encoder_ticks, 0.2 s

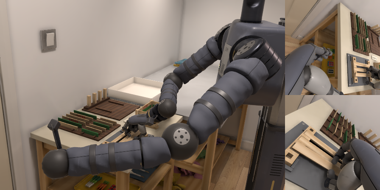R joints 44 13 -89 103 -3 -106 103, 455 -10 21, 20 -9 -98, 91 -35 22, 6, tips 18 31 107, 18 60 109, 7 45 63, -10 43 56, -22 42 50. L joints 45 36 -27 42 103 -91 7, 567 280 112, -50 -83 -26, -81 33 49, 96, tips 15 12 123, 21 -106 124, 4 -106 125, -13 -107 122, -28 -104 102. Torso joints 685. Camera 314 1068 609, 9 -94 -34, -99 -11 4
2552,2196,1031,3216,2010,841,3217,6,18,31,107,18,60,109,7,45,63,-10,43,56,-22,42,50,2562,2453,1743,2522,3225,1016,2123,96,15,12,123,21,-106,124,4,-106,125,-13,-107,122,-28,-104,102,685

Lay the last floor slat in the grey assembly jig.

2547,2202,1030,3218,2002,865,3226,0,18,36,104,19,54,106,7,45,63,-10,43,56,-21,41,51,2563,2453,1743,2520,3225,1016,2122,96,15,12,123,21,-106,124,4,-106,125,-13,-107,122,-28,-104,102,685
